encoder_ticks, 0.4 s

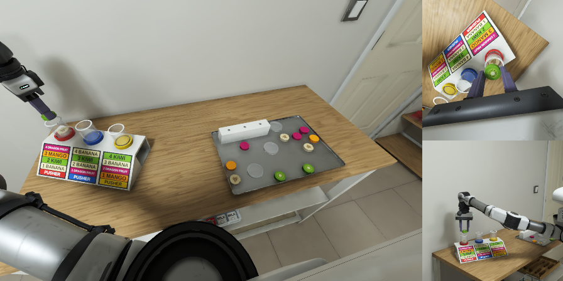R joints -64 106 81 56 81 106 53, 763 363 178, 0 0 -100, 74 67 0, 34. Torso joints 567. Base. Head -15 49. Camera 245 -20 506, 63 -17 -75, -26 -97 0
1318,3249,2972,2689,2973,3249,2655,34,567,0,0,2048,1875,2604

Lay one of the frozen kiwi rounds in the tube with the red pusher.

1321,3244,2978,2681,2981,3240,2663,31,567,0,0,2048,1875,2604
